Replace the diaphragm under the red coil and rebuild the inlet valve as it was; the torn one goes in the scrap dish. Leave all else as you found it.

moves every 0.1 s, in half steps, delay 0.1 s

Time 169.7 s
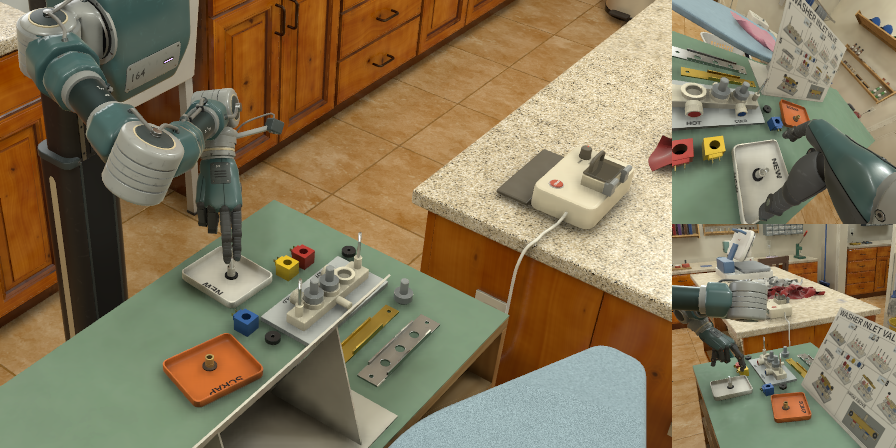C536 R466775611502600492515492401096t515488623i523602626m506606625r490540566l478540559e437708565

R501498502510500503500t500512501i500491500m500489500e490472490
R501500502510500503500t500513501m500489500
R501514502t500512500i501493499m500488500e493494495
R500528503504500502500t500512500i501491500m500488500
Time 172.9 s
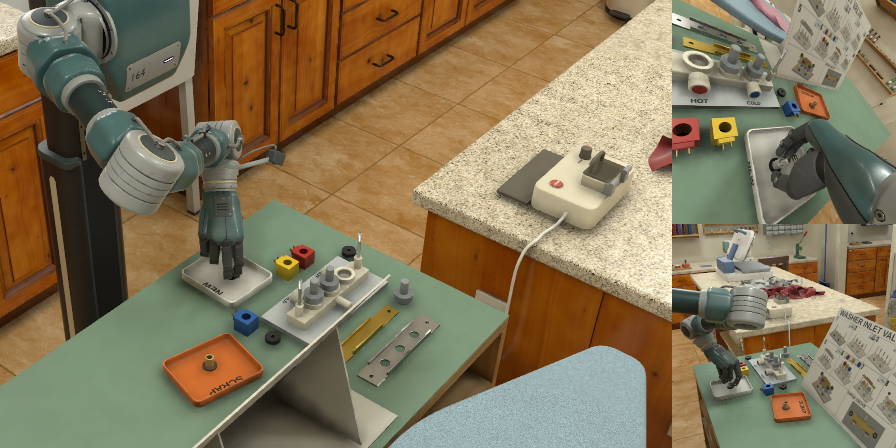C536 R466791611500600500515500401022t515528624i523565626m506565625r491540566l479539560e437712565

Rt500505500i500494500m500495500
Ri500494499
Rt500504500i500493499m500495500
Rt500504500i500494500m500495500
Rt500504500m500495500
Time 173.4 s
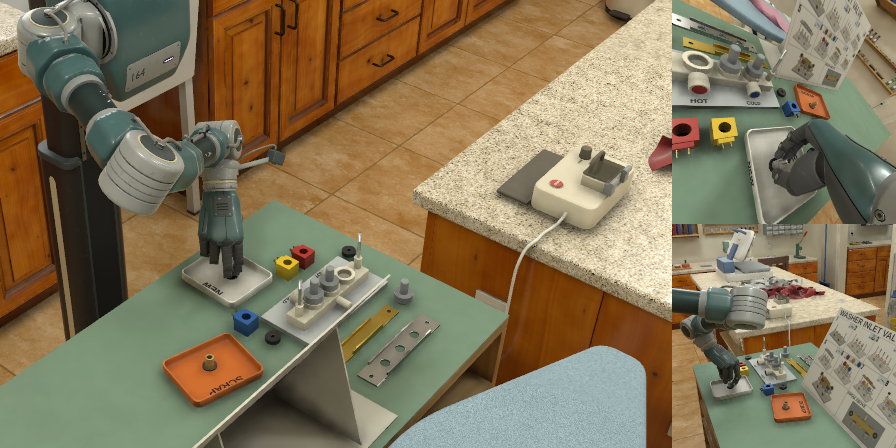C536 R466791611500600500515500401011t515533624i523558625m506560625r491540566l479539560e437712565

Rt500499500i500501500m500495500
Rt500502499i500497499m500499499
Rt501507498i499495498m500498498r500500498l500500499
Rm500499499r500500497l500500497
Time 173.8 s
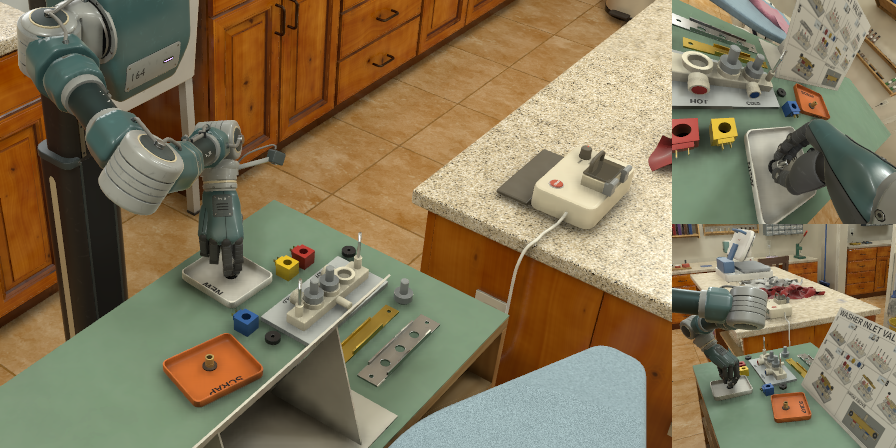C536 R466791611500600500515500401009t515533625i524556626m506556626r491540566l479539560e437712565

R500498503t501506499i499497500
R500484503500498500500i500497499r500500497l501500497
R501466502500494500500r500500497
R502438503500484500500l500501498
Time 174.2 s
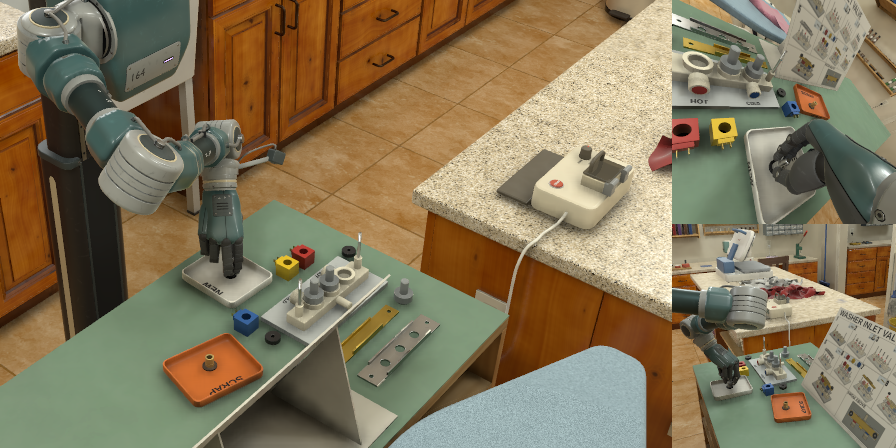C536 R466790611500600500515500401007t515534624i524555626m506557625r491540563l479539557e436712565

R505418503500476500500t501506498i499497499m500497499r499501498e487434487
R521420501500472500500l500501499
R543440496500470500500t501506498i499496499r499501498l500501499
R571466493500468500500t501505499i499496499r500501499
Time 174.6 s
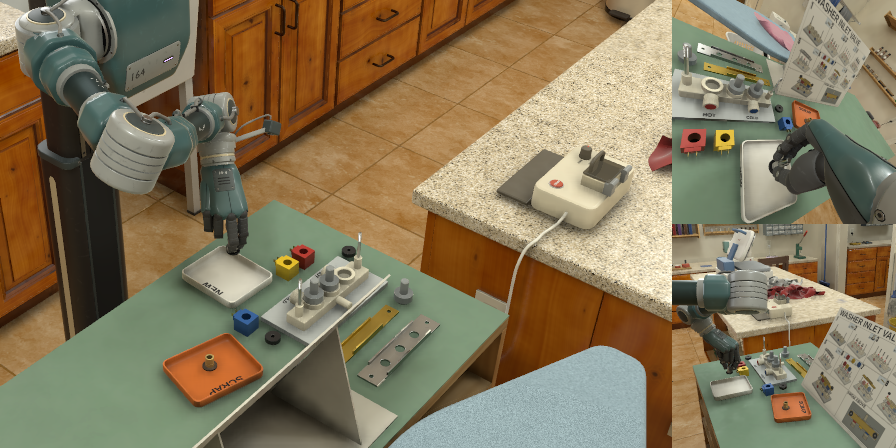C536 R468775611500600500530500404006t515535624i524555626m507557625r490540561l479540555e434700562

R593486488500466500500
R604496486500466500500e508474507
R607498487499466498500t501507498m499497498r500501499
R607498490499466498500l500500499
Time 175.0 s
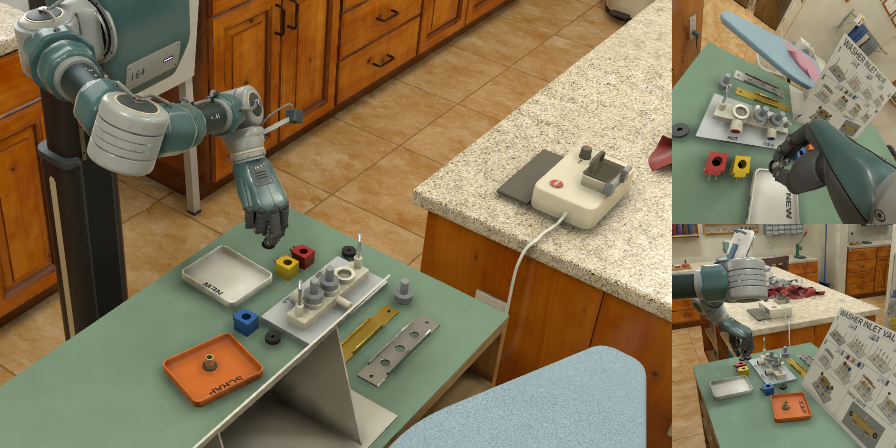C536 R485771608499600500551501414006t515535624i524554626m507557625r490541560l478541554e434693563

R604500489500466497500t501508498r500501498
R597500487500468497500m500497499l500500499e513498510
R585504489500472497500i499496498e518502514
R559518494499476498500e516510510
